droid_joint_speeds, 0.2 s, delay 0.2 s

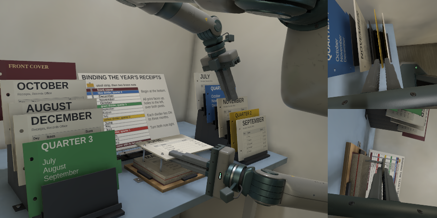R joints -12 9 -60 111 -87 -38 -11, 411 109 85, 93 37 0, 0 0 100, 4. L joints 96 4 -103 92 -70 53 2, 506 -203 232, -18 -43 -89, -96 -14 26, 14. Torso joints 744. Base. Camera -177 580 383, 80 -57 -21, -56 -82 10

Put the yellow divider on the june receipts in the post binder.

[0.00, 0.00, 0.00, 0.00, 0.00, 0.00, 0.00, 1.00, 0.00, -0.01, 0.00, -0.01, 0.00, 0.01, -0.01, 0.89, 0.000, 0.000, 0.000, 0.00]
